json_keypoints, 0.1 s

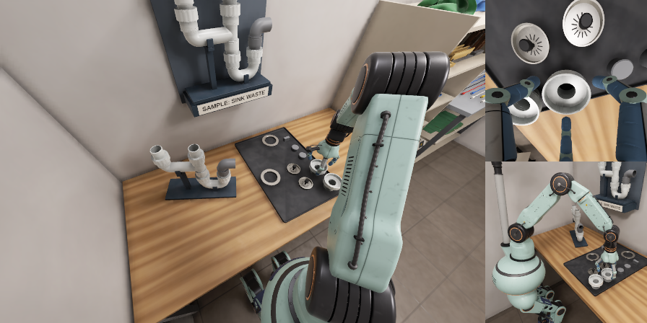R 314 -387 69, -1 1 -100, 63 -78 -1, 92, tips 0 -54 146, 47 27 147, -47 27 147. Base. Camera 42 174 708, 56 -30 -78, -47 -88 0
{"arm": {"points": [314.9, -388.2, 188.7, 278.7, -343.7, 69.3, 349.3, -430.6, 68.0], "thumb": [0.0, -53.6, 146.2], "index": [46.9, 26.7, 146.5], "middle": [-47.0, 27.5, 146.5]}, "base": [0.0, 0.0, 0.000]}

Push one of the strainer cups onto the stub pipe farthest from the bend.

{"arm": {"points": [314.7, -388.1, 176.7, 278.7, -343.6, 57.2, 349.4, -430.8, 56.1], "thumb": [0.0, -54.3, 146.2], "index": [47.6, 27.1, 146.4], "middle": [-47.1, 27.5, 146.4]}, "base": [0.1, 0.0, 0.000]}
